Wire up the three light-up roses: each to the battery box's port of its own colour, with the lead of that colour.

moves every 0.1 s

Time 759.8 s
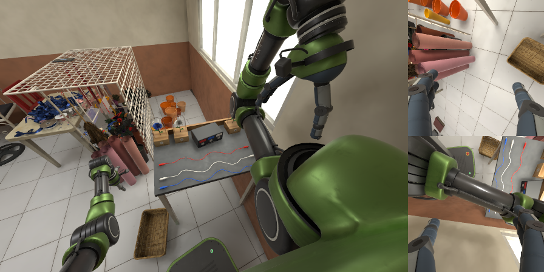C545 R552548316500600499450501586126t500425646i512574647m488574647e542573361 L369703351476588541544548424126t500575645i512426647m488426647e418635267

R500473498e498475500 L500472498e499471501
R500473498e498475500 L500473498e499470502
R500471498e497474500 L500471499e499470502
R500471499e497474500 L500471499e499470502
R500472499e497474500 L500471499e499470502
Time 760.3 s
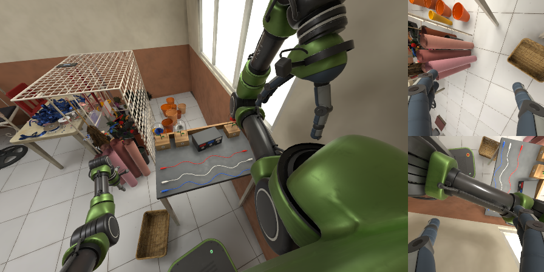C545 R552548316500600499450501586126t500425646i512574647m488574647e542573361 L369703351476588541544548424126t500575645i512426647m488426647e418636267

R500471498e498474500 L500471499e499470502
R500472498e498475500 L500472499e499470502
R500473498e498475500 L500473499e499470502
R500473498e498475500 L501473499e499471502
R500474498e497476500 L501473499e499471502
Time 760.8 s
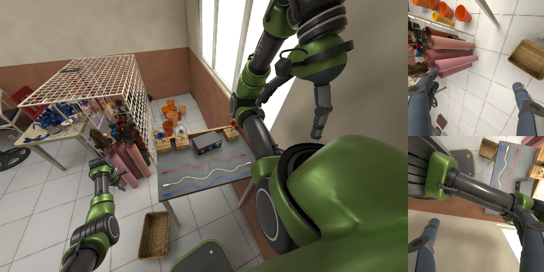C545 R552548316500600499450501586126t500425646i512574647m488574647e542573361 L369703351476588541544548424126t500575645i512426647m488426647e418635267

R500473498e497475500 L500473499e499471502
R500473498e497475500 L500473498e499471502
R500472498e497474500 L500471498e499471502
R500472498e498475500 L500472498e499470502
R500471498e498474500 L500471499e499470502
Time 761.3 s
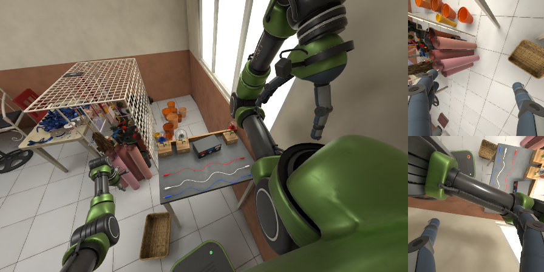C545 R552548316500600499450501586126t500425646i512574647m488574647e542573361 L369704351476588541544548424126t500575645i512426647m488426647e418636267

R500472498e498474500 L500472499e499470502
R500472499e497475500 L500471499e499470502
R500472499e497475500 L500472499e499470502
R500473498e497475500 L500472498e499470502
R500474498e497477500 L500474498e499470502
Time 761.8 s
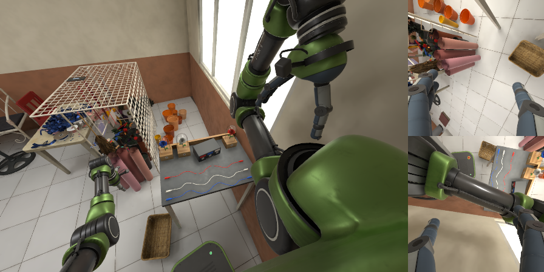C545 R552548316500600499450501586126t500425646i512574647m488574647e542573361 L369704351476588541544548424126t500575645i512426647m488426647e418636267

R500477498e497480499 L500477498e498469503
R500481498e498484499 L500481499e498472503
R500485498e498488499 L500485499e498478503
R500490498 L500489499e499485503
hold
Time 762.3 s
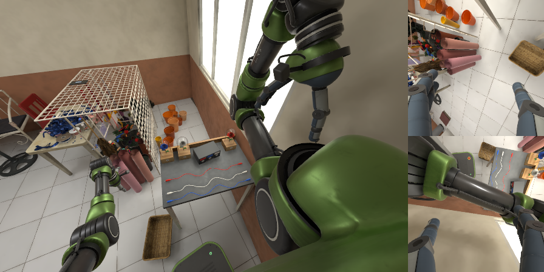C545 R552550316500600499450501586126t500425646i512574647m488574647e542574361 L369705351476588541544548424126t500575645i512426647m488426647e418634267

hold
hold
hold
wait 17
R500500499499499500500t500501500i500499500m500499500 L501499498t500499500i500501500m500501500
R499507502492493500500t500509500i500491500m500491500 L503501494t500491500i500509500m500509500
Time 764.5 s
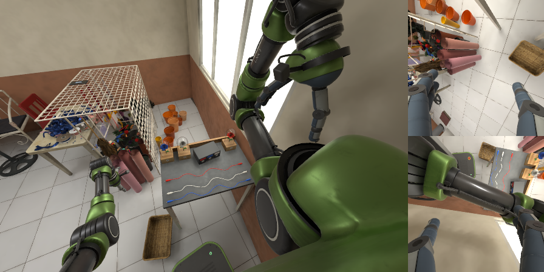C545 R552550316500600499449501586126t500426646i512573647m488573647e542574361 L369705351476588541544548424126t500574646i512427647m488427647e418634267

R499516505483485500500t500512500i500488500m500488500 L506502488t500488500i500512500m500512500
R499527509471476499500t500511500i500489500m500489500 L510505482t500489500i500511500m500511500
R498535513463470499500t500510499i500490499m500490499 L513506478t500489500i500511500m500511500
R497540514458466499500t500511500i500489500m500489500 L515508474t500489500i500511500m500511500
R497543514457465500500t500511500i500489500m500489500 L515507473t500489500i500511500m500511500
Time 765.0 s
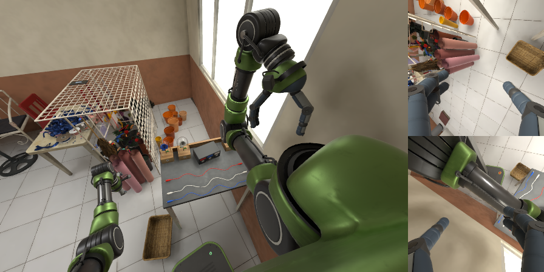C545 R551562320509590457423534554093t500444646i512554647m488554647e534599354 L374708343476588541544548424093t500556646i512446647m488446647e422641260

R497545513456464501500t500512500i500488500m500488500 L516507471t500489500i500511500m500511500
R497546512456464501500t500511497i500489496m500489496 L516506470t500489497i500511496m500511496
R496546512456464501500t500511492i500489491m500489491 L517506469500499501500t500489493i500511492m500511492
R496547511456464501500t500513486i500487485m500487485 L517506469t500488487i500513486m500513486
R496549511456464501500t500512487i500488488m500488488 L518506469t500488486i500512487m500512487
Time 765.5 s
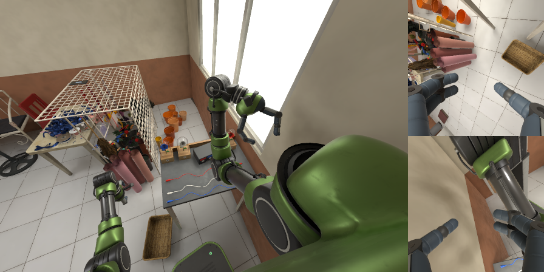C545 R551580325540551424413546484054t500464636i512534635m488534635e526633330 L380711332475588541545548425055t500537637i512465636m488465636e429650248

R495550510455464501500t500511491i500489492m500489492 L518505469t500489490i500511491m500511491
R495552510454464501500t500510496i500490497m500490497 L518505468t500489496i500510497m500510497
R494553509453464502500t500509499i500494499m500494499 L519505467t500490498i500506499m500506499
R494554508453464502500t500506500i500495500m500495500 L519505466501500501500t500494500i500505500m500505500
R494554507453464502500t500501500i500499500m500499500 L519504466t500499500i500501500m500501500
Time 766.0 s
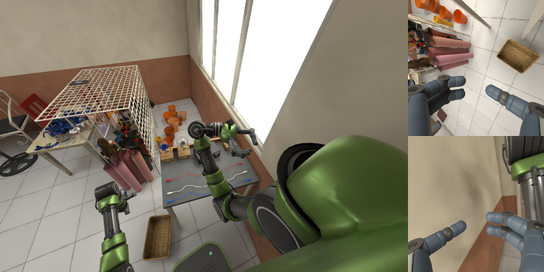C545 R549600329577503437437512424029t500477630i512523631m488523631e529653297 L388713319474587541544549425029t500523630i512477631m488477631e437656236

R494555507453465502500t500506497i500494498m500494498 L519504466t500494497i500506498m500506498
R493556506453465502500t500502500i500497500m500497500 L520503466t500498500i500503500m500503500
R493556506453465502500t500506498i500496499m500496499 L520503466t500493497i500505498m500505498
R493556505452465501500t500499501i500501501m500501501 L520503466t500501501i500499501m500499501
R493557504452466501500i500501501m500501501 L520503466500500501500i500500501m500500501
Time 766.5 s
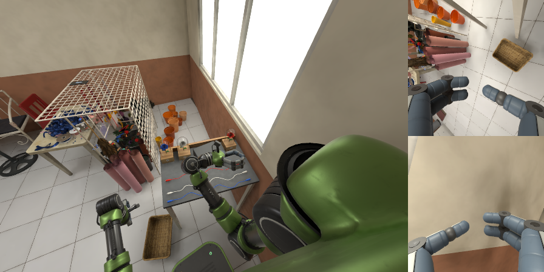C545 R547622334597477489479454414022t500480629i512520630m488520630e543660270 L396714306474587542544549425022t500519628i512480630m488480630e445659222

R492557502452466500500 L521502465
R492557501452466500500 L521502465t500501501
R491557500452465500500 L521501465
R490557498452465500500 L521501464499499500500
R489557496452465499500 L521501464
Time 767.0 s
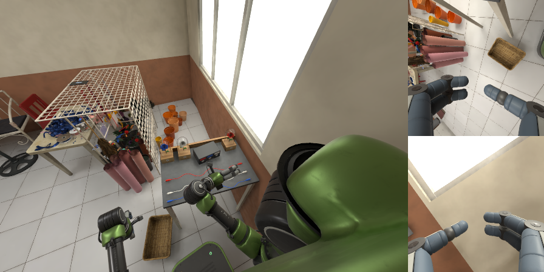C545 R543645336587489548510409461025t500479629i512520631m488520631e563658256 L404715293473587541544549425024t500521629i512480631m488480631e452660209

R488558494453464498500 L521501464
R486559491453463498500 L521500464499500499500
R485560487454463498500 L521499463
R483560483454462499500 L521499462498500499500
R482561479455461500500 L521499462498500499500
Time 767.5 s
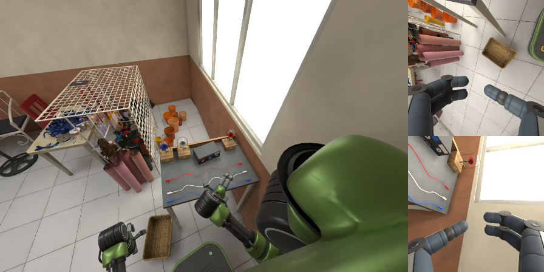C545 R536670333552529580508405530025t500479629i512520631m488520631e577652247 L412715278473588540545548424024t500521629i512480631m488480631e460658195

R480562475455460501500 L522499461497500499500
R479564470456459502500 L522498461497500499500
R478566466457458503500 L522498461497500499500
R478567463459457505500 L522497461496500498500
R478566462461457507500 L521497462496500498500
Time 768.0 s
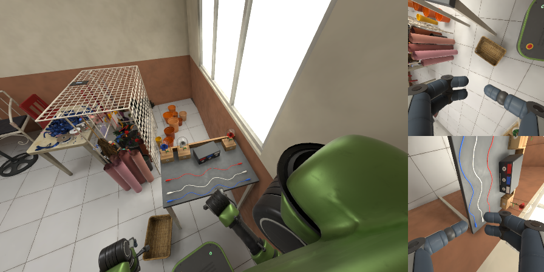C545 R527698320508576565477438575025t500479629i512520631m488520631e577648236 L421715263475590536545544422024t500521629i512480631m488480631e467653182

R481558465466462508500 L519496466496500498500
R484546471472469508500 L515497473497500498500
R490530480482480506500 L510498483
R495515489490489503500
hold
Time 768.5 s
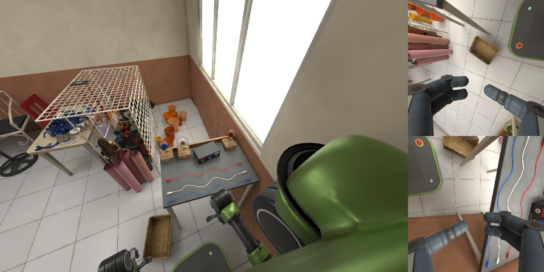C545 R521713310483591537454459579025t500479629i512520631m488520631e570649232 L426714254477591533546540421024t500521629i512480631m488480631e471649174

hold
hold
hold
B502498499
B507491495
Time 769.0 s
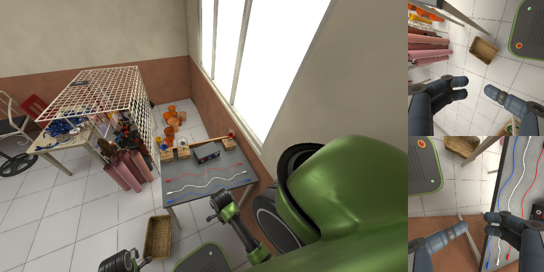C545 R521713310483591537454460579025t500479629i512520631m488520631e569649232 L426714255477591533546540421024t500521629i512480631m488480631e471649174

B514482489
L501500503499500500500 B522473483
B528464478
B533457474
B537452471
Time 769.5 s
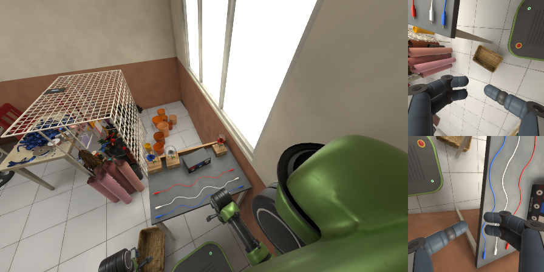C545 R522714311483592537454460579025t500479629i512520631m488520631e568650230 L427714255477592533546540421024t500521629i512480631m488480631e470649171

B540450469
B540448469
B539449469
B537452470
B534457473
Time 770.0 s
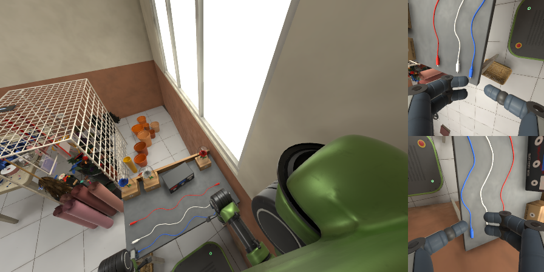C545 R521714310483592536454460579025t500479629i512520631m488520631e568649229 L426714254477592533546540421024t500521629i512480631m488480631e470649169

B529462477
R499499498 B523470482
B517479487
B510489493
hold
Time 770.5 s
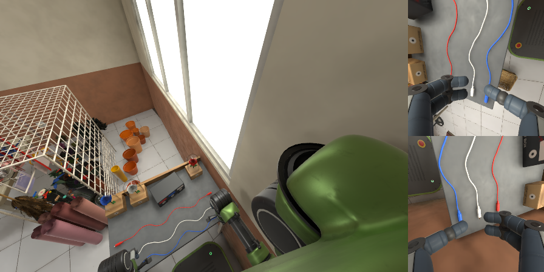C546 R521714309483592536454460579025t500479629i512520631m488520631e568649230 L426714253477592532546540421024t500521629i512480631m488480631e470649171

hold
hold
hold
hold
hold
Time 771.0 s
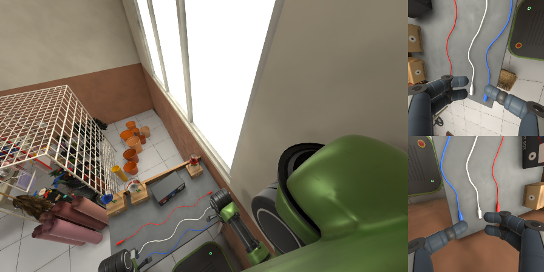C545 R521714310483592537454460579025t500479629i512520631m488520631e569650232 L426714254477592533546540421024t500521629i512480631m488480631e471649174

R504503501 L493507499499499501500
R506506500501500500500 L483515496497499502500
R511510501501500499500 L468527492494498502500
R515513502500500498500 L457534490490497502500
R517514504498501497500 L453538484488496499500
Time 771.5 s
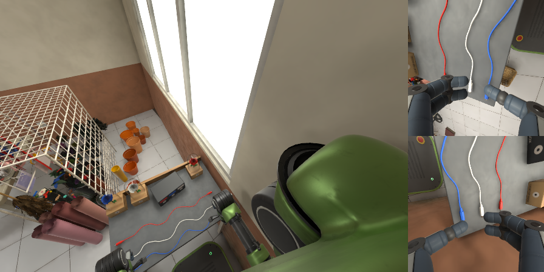C545 R525717311484592537453460579025t500479629i512520631m488520631e567649230 L416722252475593526548535419024t500521629i512480631m488480631e472652181

R517514505496501496500 L455536478487495496500
R514511506495501495500 L469530475488494492500
R511507505494501495500 L483522476490494489500
L494513483493496491500
hold
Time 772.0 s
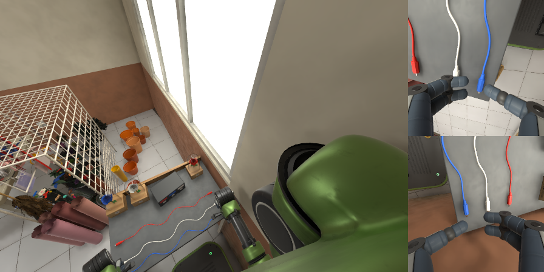C545 R530720312490595531452468582025t500479629i512520631m488520631e562651231 L407733243484598511556518419024t500521629i512480631m488480631e470656195

hold
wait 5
R500500499 L500500499
hold
hold
hold
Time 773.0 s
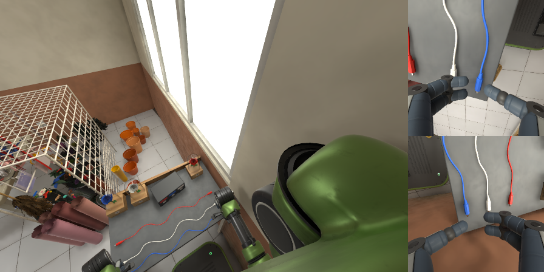C545 R530721312490595531452468582025t500479629i512520631m488520631e562651232 L407733242485598510556517419024t500521629i512480631m488480631e469657196

L500507498498505498500
L499514497496508496500
L499519498497508497500
L500519499498505498500
L501517499
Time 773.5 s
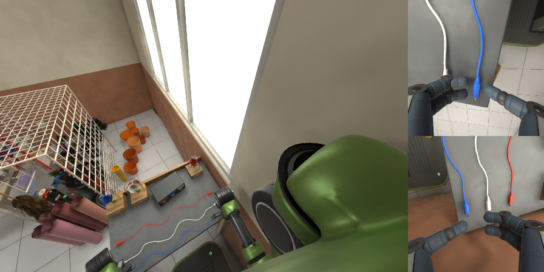C545 R530721312490595531452468582025t500479629i512520631m488520631e562651232 L407739241489599508550512414024t500521629i512480631m488480631e467657198

L500514499
L500510500
hold
Lt500504504
Lt500505505
